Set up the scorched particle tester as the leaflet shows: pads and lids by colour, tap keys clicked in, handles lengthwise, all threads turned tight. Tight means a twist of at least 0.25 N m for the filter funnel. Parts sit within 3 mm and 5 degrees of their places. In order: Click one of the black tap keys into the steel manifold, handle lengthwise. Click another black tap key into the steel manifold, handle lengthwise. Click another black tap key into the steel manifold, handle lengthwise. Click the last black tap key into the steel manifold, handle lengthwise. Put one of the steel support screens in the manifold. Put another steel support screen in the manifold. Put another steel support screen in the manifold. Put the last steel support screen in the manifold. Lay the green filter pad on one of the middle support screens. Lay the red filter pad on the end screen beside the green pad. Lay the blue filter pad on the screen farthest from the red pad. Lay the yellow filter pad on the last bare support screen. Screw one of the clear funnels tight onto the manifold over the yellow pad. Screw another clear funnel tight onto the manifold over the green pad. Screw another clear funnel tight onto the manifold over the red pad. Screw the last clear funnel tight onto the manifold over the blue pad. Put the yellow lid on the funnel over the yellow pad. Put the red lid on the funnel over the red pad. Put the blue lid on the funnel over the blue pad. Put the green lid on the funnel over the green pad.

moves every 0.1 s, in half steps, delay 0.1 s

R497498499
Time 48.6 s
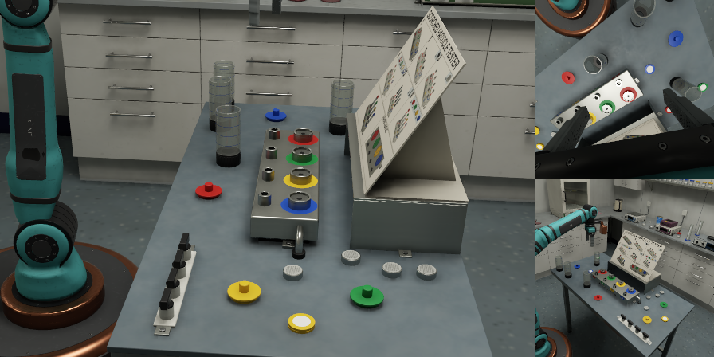C527 R500613666500600500542500591110

B504497495
B515491483
B529483468
B540476456
B543473451
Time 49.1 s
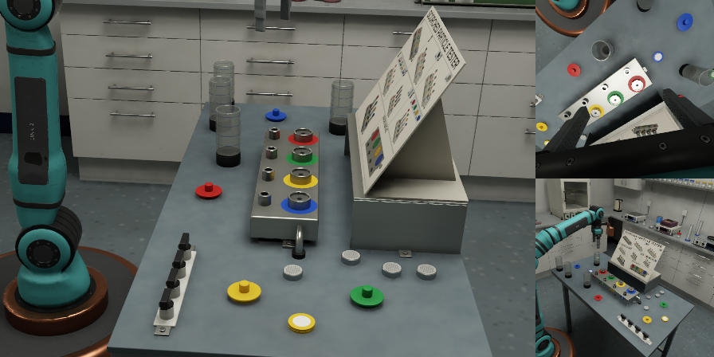C527 R507613643500600500549500587110

B541474453
B533479462
B520487477
hold
hold
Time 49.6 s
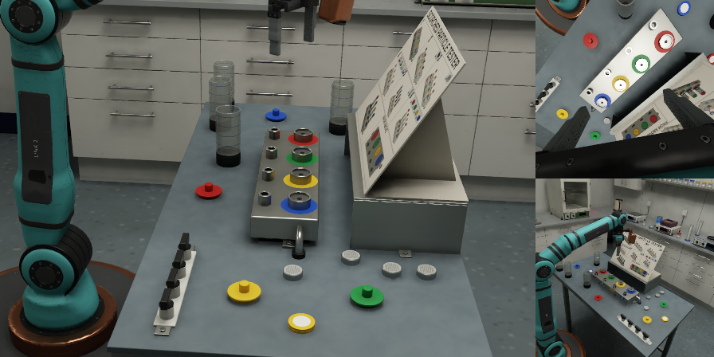C527 R513613611500600500559500581110

hold
R501500497
hold
hold
hold
R490506484500500500460
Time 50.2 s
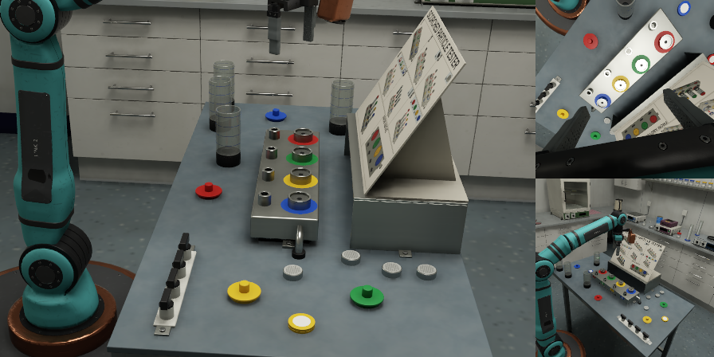C527 R513613612500600500558500581110

R481516464500504500460
R466530436500510500460
R455540412500518500460
R447548396500524500476
R445552388499528498500
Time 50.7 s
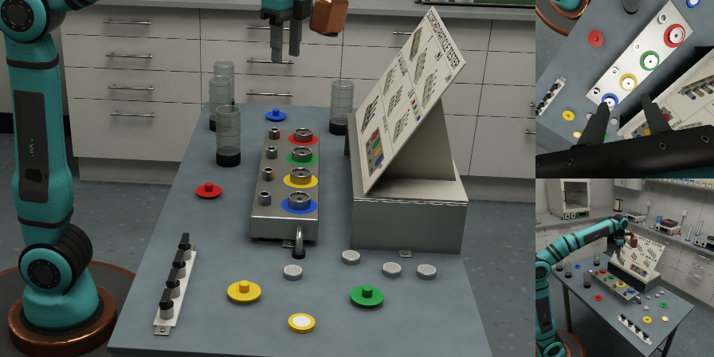C527 R507619600499600500564500577034

R444554386497530499500
R442556387497530499500
R443556384498532501500
R443556384498532501500
R443554384498532501500
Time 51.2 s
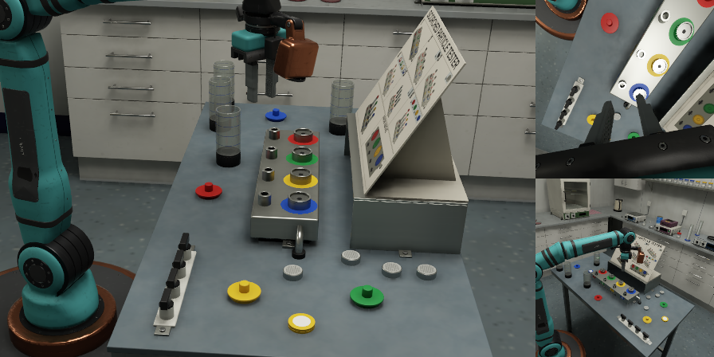C527 R496632575500600501580500560034

R443554384498530501500
R443556384498530501500
R444556386498530501500
R444556386498532501500
R444556386498532501500
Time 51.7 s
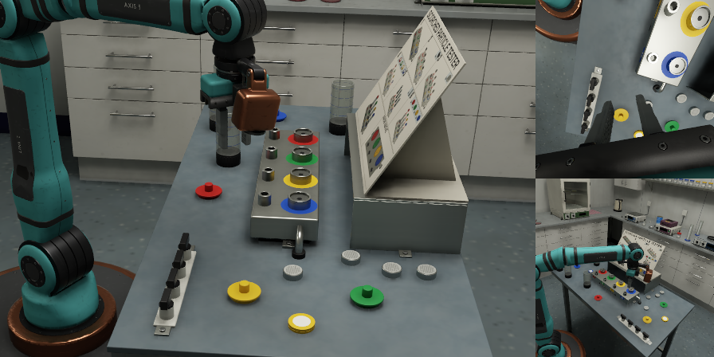C527 R484645549500600501592500540034

R444558386498532501500
R444560386498530501500
R444560386498530501500
R445560388496530501500
R447564389496532501500
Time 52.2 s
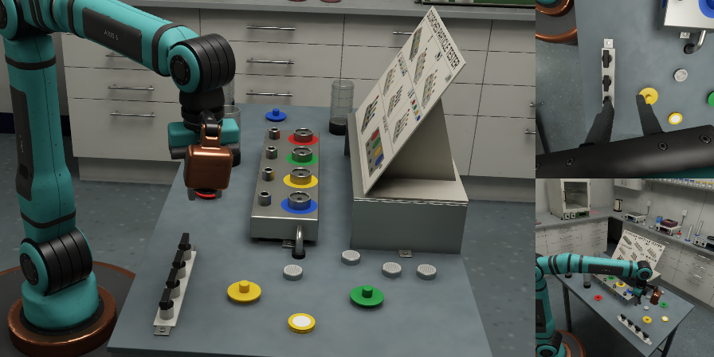C527 R472658524500600501599500517034

R448566391498532501500
R449570395498528501500
R453570404498524501500
R467564431498516501500
R481552458
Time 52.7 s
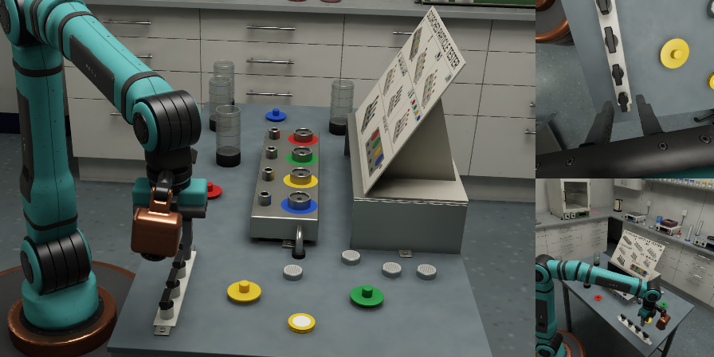C527 R461674501500600501600500495034

R491532482
hold
hold
hold
hold
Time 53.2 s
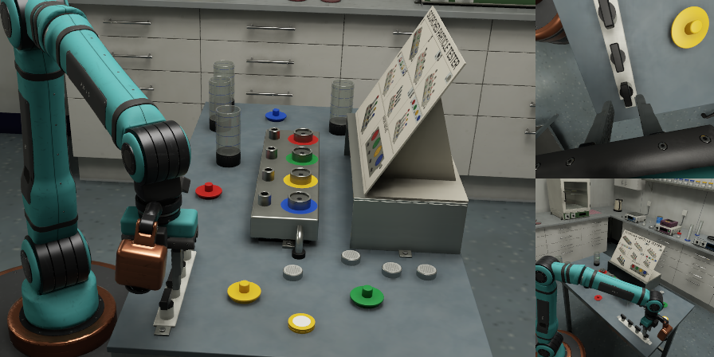C527 R460679497500600500600500493034

hold
R499496503
R499494504
hold
hold
R499498503
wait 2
R501518504
R504536505
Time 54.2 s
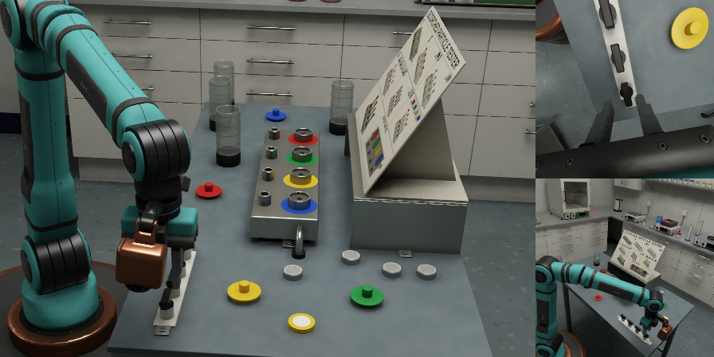C527 R460680498500600500600500493034

R506542504
R503532503
R501516504
hold
hold
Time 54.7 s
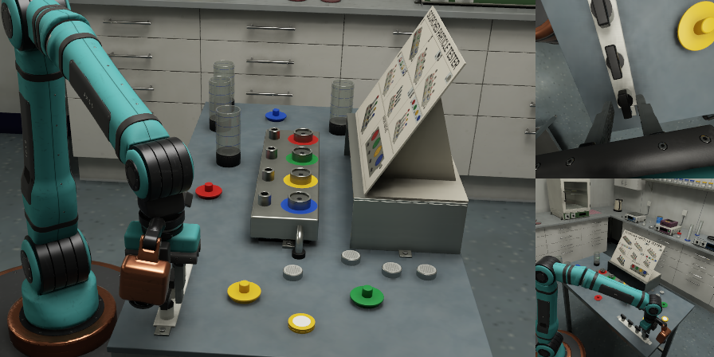C527 R460686498500600500600500493034

hold
R499498503498500501466
hold
hold
hold
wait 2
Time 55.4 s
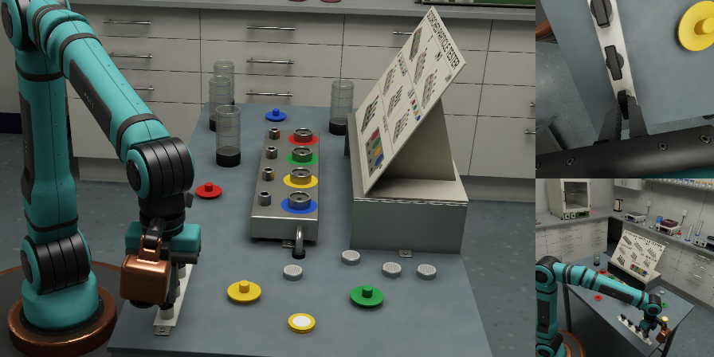C527 R460687498500600500600500493011

R499488503
R499470503
R502446506
R507426514
R519418536
R534420564
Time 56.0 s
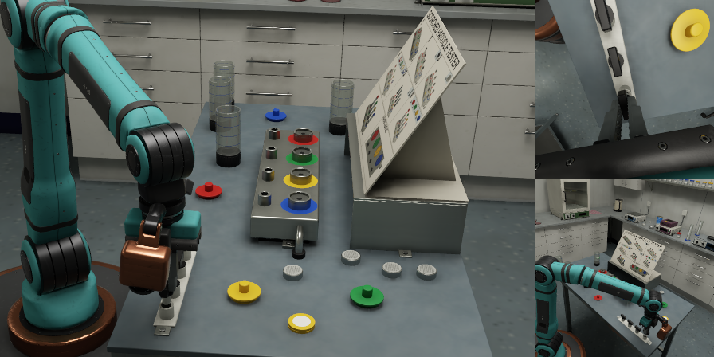C527 R461677499500600499600500493011

R547432589
R555444605502500499500
R560456612
R563466615
R565472619
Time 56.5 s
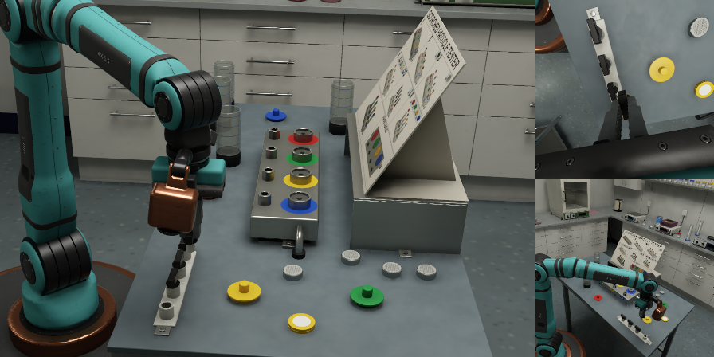C527 R472664519499600500600501493011

R563478620
R563480622
R563484622
R565488621
R565492621
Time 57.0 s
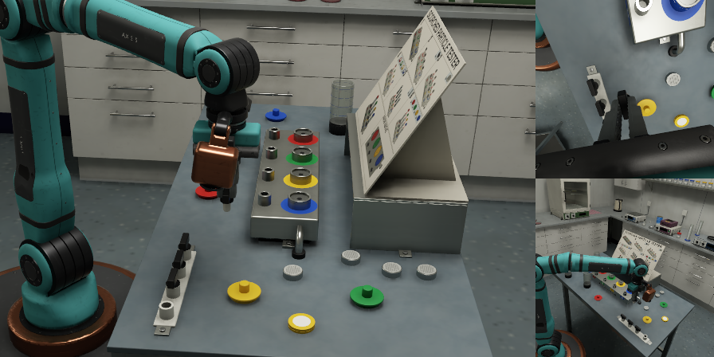C527 R486660546499600499600501493011

R562498618
R559508610
R548520591
R533530560
R516528532
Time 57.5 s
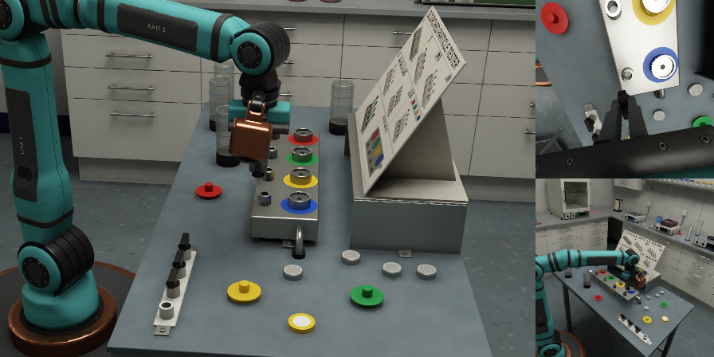C527 R499661569499600499600501493011

R505518513
hold
R498500501
hold
hold
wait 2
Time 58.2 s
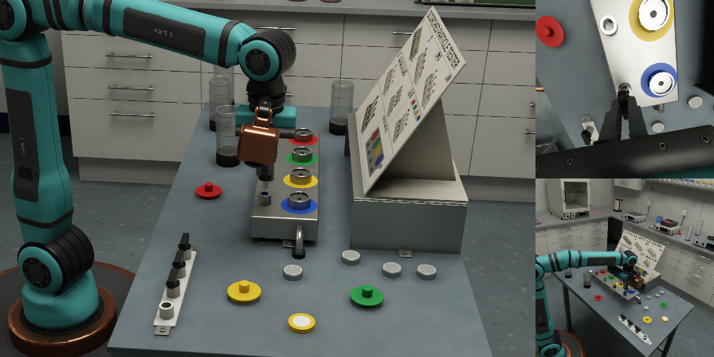C527 R500665572500600500600500493011

R497498499
hold
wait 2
R498506501
R499512503
R499516503
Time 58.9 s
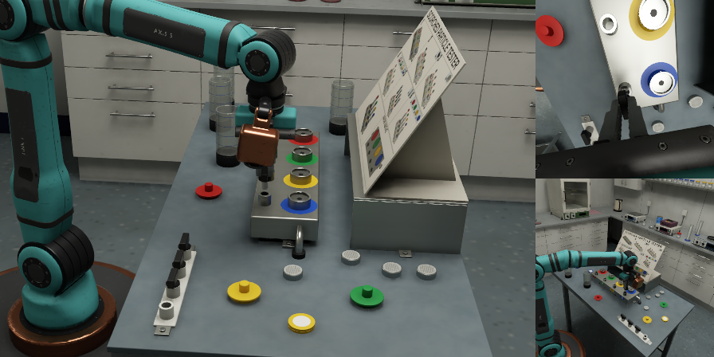C527 R500666571500600500600500493011

R498514501
R498516501
R498518501
R498522501
R496526501
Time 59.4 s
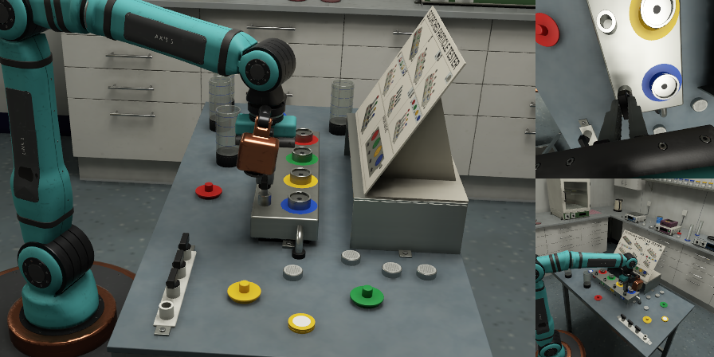C527 R500670571500600500600500493011

R498526501
R498522501
R498518501
R498522501
R498514501
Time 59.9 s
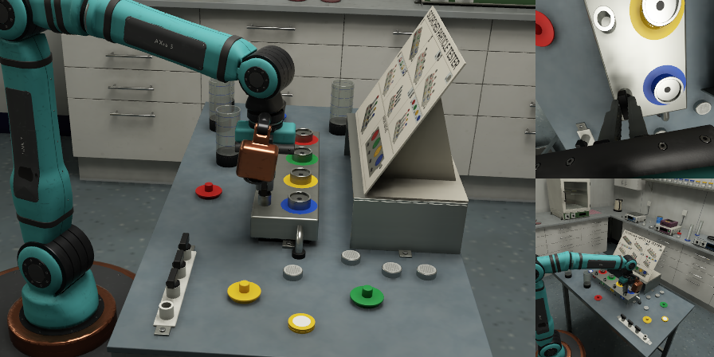C527 R500673572500600500600500493011

R496506499
R496498499
R496492499
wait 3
R496490499500502500523
hold
R498494501
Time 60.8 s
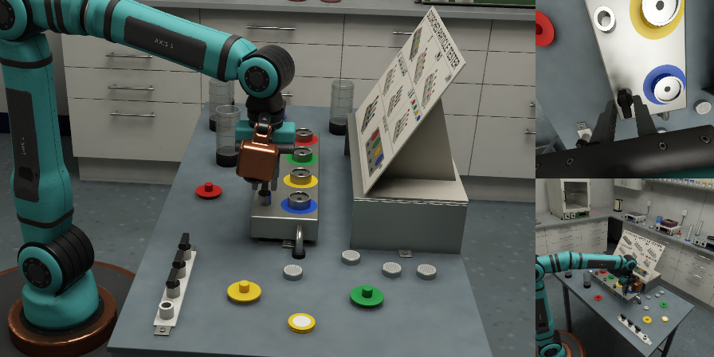C527 R500672571500600500600500493034

hold
R500490500
R498474501
R490462491
R480458475
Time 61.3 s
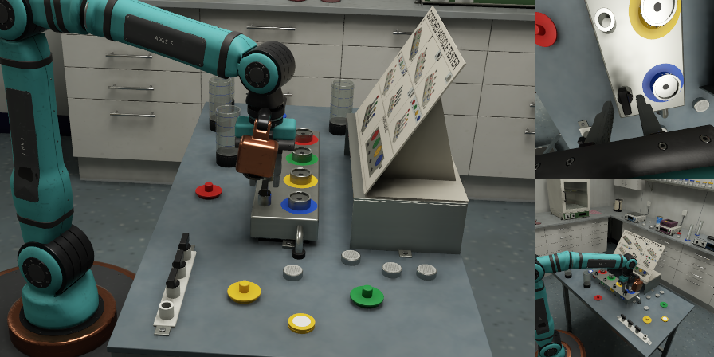C527 R500669571500600500600500492034

R464464449
R447476425
R436490406
R429500398
R428506396
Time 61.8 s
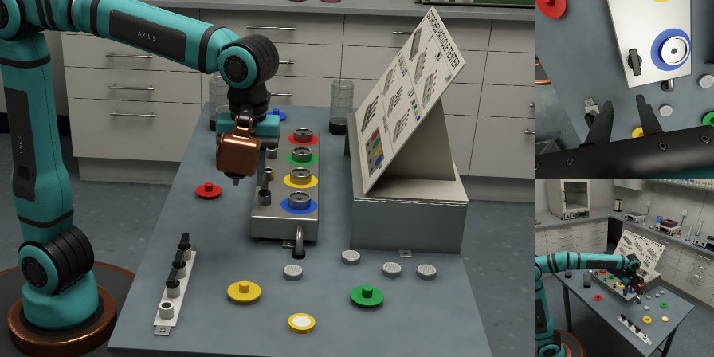C527 R489664555500600500600500492034

R428510396
R428514396
R428518396
R428522396
R428526396
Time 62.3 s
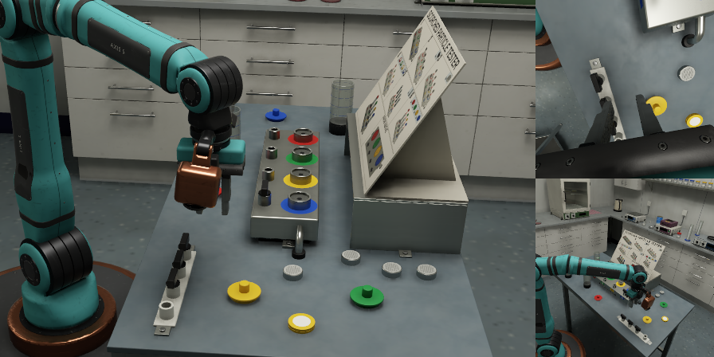C527 R474668532501600501600500492034

R430532402
R435540409
R449544429
R468546454
R484534478
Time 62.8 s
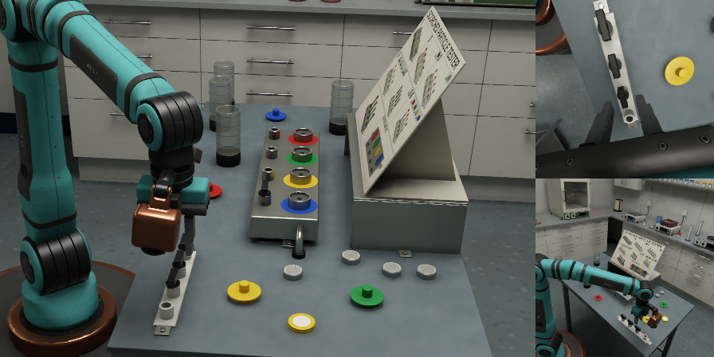C527 R462677514500600501600500492034

R493520492
hold
hold
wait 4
R501498504
hold
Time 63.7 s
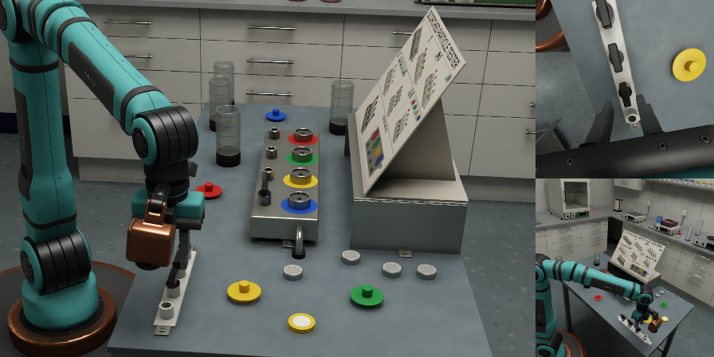C527 R461679512500600500600500492034

hold
R499496503
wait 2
R499518503
R499534504
R499540504
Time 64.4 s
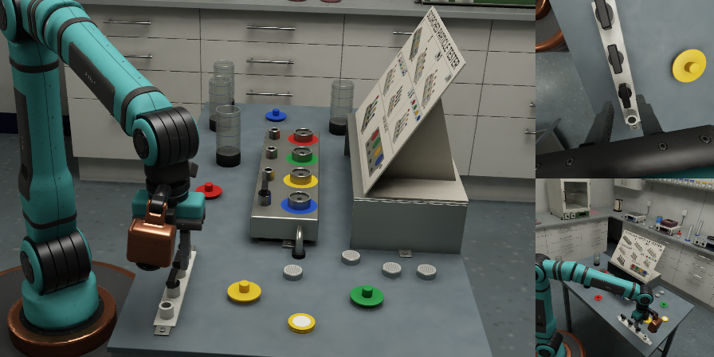C527 R461682513500600500600500492034

R501528504
R499516504
hold
R499500503
hold
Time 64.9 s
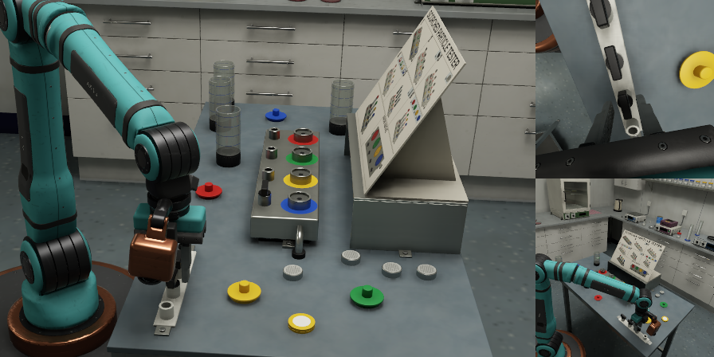C527 R462686513500600500600500492034

hold
R498496501500500500466
hold
hold
R501498502
R501488502
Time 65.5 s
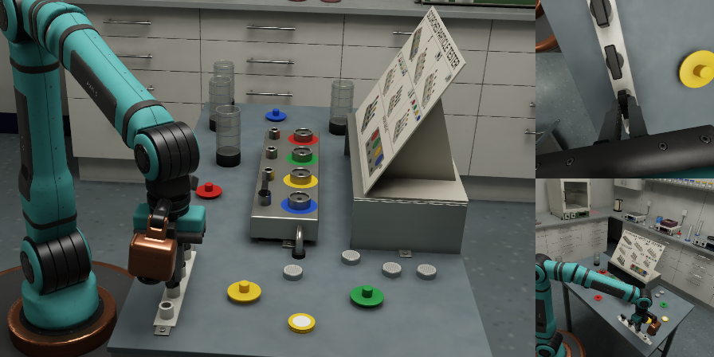C527 R461686513500600500600500492011

R501472502
R501450508
R506430517
R516422539
R530422566
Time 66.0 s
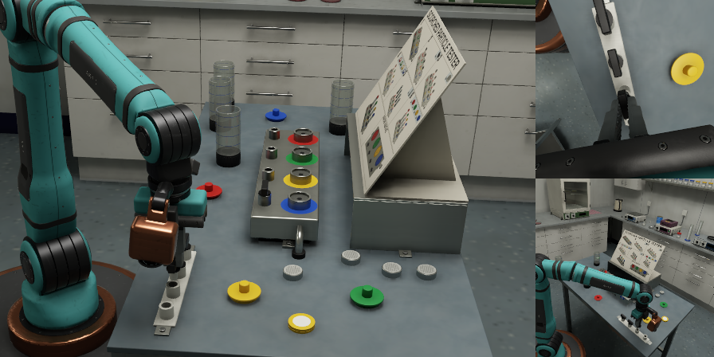C527 R463676515500600500600500492011

R542432593
R550444609
R553458617
R554468621
R557474622
